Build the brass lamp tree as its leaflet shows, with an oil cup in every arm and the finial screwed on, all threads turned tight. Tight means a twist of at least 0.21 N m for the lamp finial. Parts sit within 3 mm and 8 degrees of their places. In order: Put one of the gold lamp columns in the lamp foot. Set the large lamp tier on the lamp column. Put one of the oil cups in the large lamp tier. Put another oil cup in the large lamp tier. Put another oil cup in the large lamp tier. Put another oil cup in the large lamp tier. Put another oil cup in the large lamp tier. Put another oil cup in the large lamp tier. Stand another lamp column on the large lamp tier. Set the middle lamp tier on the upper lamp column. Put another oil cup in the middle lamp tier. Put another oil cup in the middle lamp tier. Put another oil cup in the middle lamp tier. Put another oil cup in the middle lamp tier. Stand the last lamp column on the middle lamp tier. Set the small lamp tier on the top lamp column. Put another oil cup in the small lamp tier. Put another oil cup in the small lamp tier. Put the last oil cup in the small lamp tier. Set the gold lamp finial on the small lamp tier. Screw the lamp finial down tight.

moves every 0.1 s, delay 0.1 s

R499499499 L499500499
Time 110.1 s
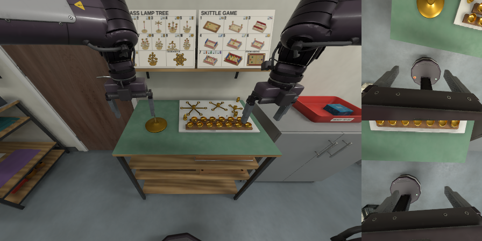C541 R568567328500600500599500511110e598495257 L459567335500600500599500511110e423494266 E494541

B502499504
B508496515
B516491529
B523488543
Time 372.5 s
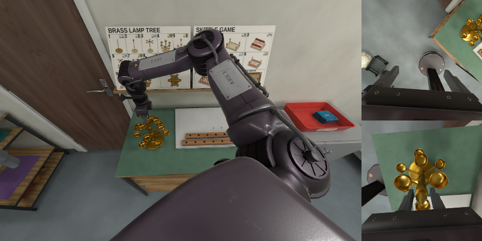C550 R453630360500600500484500599039e519533337 L399565264500600500578500563110e406493188 E461550

R501499499500447500500
R502499499500447500500e498501499
R501499499500447501500e499505501
R501500499500447500500e498503500
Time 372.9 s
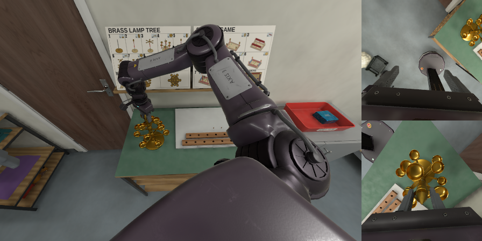C550 R453629360500600500416500555039e519531337 L399565264500600500578500563110e406493188 E461550

R501499500501446500500e497501499
R501499499501446500500e498503500
R502499499500447500500
R502499499500447500500e496500499
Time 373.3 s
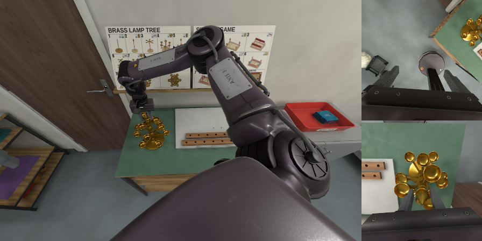C550 R453629360500600500403500476039e519531337 L399565264500600500578500563110e406493188 E461550

R501499499500446500500e498504500
R501500499500447500500
R501499500500447500500e496501499
R501498499500446500500e498505501
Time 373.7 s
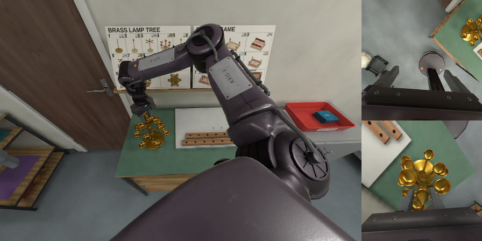C550 R453629360500600500451500413039e519530336 L399565264500600500578500563110e406493188 E461550

R502500499500446500500
R502500499500447500500e497500499
R500499499500447500500e498503500
R501499499500447500500e496501499
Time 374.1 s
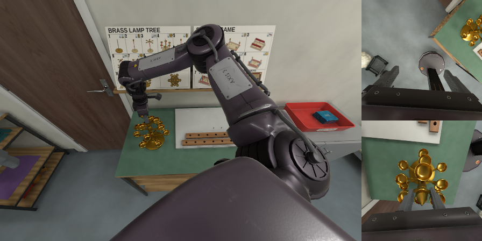C550 R453629360500600500531500405039e519531337 L399565264500600500578500563110e406493188 E461550

R501499499500446500500
R501499499500451500500
R501499499500472500500
R501499499500491500500
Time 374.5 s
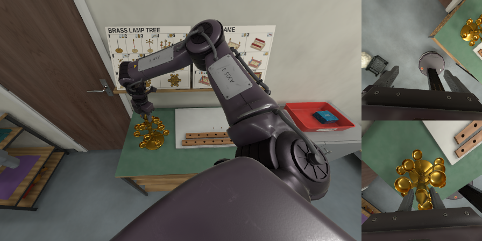C550 R453629360500600500587500451039e518528336 L399565264500600500578500563110e406493188 E461550

hold
hold
R502499500500501500461
hold
hold
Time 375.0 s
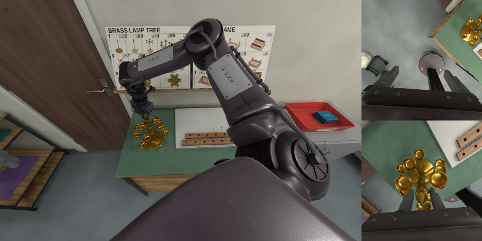C550 R453629360500600500588500453039e518528335 L399565264500600500578500563110e406493188 E461550

hold
hold
hold
R501500498500505500500
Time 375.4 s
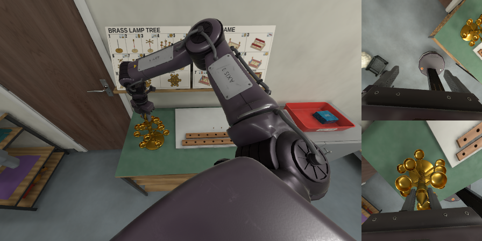C550 R453629360500600500588500453029e518528335 L399565264500600500578500563110e406493188 E461550

R501500498500524500500
R501500499500543500500
R501500499500551500500
R501500499500552500500
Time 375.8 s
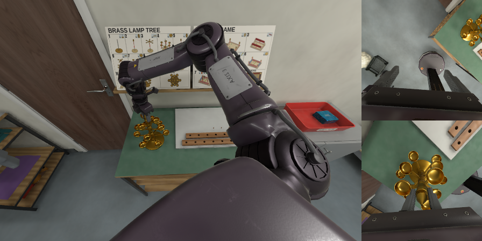C550 R453629360500600500567500426029e519530336 L399565264500600500578500563110e406493188 E461550

R501500499500552501500
R501500499500552501500
R501500500500552500500
R501500500500552500500e497505500
